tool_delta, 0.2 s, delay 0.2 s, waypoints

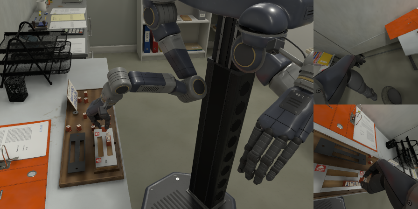R -180 628 827, 18 97 17, -96 13 27, 2, tips 15 33 124, 16 58 126, 7 44 67, -10 41 59, -21 40 54. L 215 349 384, 0 100 0, 80 0 60, 96, tips 15 12 123, 21 -106 124, 4 -106 125, -13 -107 122, -28 -104 102. Base. Camera 1461, 2 54 84, 100 -4 0

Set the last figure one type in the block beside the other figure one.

R536477496496495464498t501506498i501494498m500500501r500500501l501500501 L501500500500500500500 B500500501
